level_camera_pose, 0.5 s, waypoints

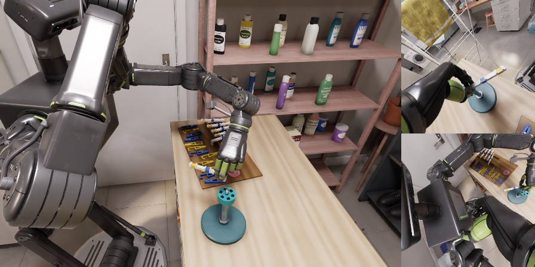R -247 231 541, -82 57 12, 51 60 62, 49, tips 15 15 124, 21 79 125, 4 79 125, -12 80 122, -27 82 110. L 74 554 561, -12 99 -5, 31 8 95, 6, tips 15 -36 124, 23 -57 126, 6 -57 125, -10 -42 56, -22 -41 51. Base. Camera 759, 1 59 81, 100 -2 0
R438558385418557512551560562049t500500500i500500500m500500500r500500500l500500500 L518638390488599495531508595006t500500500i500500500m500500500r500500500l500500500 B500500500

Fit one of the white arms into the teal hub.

R438558385418557512551560562050 L516640382487599495534509594000t502482493i499510496m500508497l501501501
